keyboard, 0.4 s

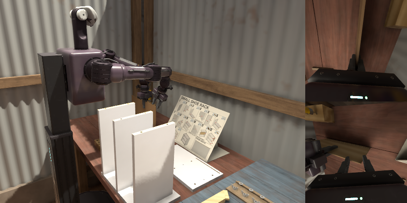R 27 542 1581, -29 91 30, 65 42 -63, 40. L -58 592 1686, 0 100 1, 82 0 58, 4. Base. Camera 711, 0 31 95, 100 -1 0

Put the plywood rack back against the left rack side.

R> d23 r33 s32 x1 L> r1 x3
